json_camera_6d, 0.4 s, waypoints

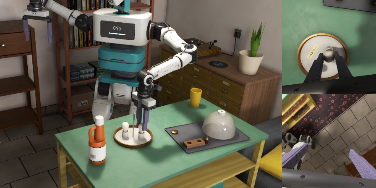R -581 -308 1892, -5 91 42, -97 -14 19, 128. L 4 161 1669, -6 91 41, 63 36 -69, 34. Base. Camera 914, 5 -91 -42
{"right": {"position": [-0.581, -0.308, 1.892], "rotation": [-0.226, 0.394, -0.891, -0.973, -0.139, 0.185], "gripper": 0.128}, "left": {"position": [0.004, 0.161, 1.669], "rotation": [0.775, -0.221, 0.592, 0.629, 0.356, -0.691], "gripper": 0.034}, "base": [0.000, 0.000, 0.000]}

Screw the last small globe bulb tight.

{"right": {"position": [-0.581, -0.307, 1.890], "rotation": [-0.226, 0.396, -0.890, -0.973, -0.140, 0.185], "gripper": 0.128}, "left": {"position": [0.005, 0.170, 1.674], "rotation": [0.973, -0.050, 0.223, 0.223, 0.418, -0.881], "gripper": 0.029}, "base": [0.000, 0.000, 0.000]}
